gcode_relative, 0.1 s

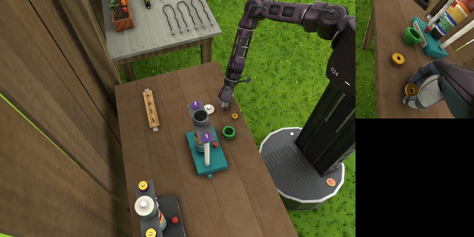R 394 -289 15, 0 0 -100, 81 59 0, 25, tips 13 18 105, 20 56 106, 5 57 106, -8 34 56, -18 33 50. Base. Camera 826 369 1099, -13 -54 -83, -91 39 -10

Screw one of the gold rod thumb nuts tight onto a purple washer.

G91 G1 X0.0 Y0.0 Z0.0 A0.0 B0.0 C0.0 S10.2
M100 (thumb) 0.8 4.6 -1.2
M100 (index) -0.4 -2.2 -0.3
M100 (ring) -0.7 0.0 -1.0
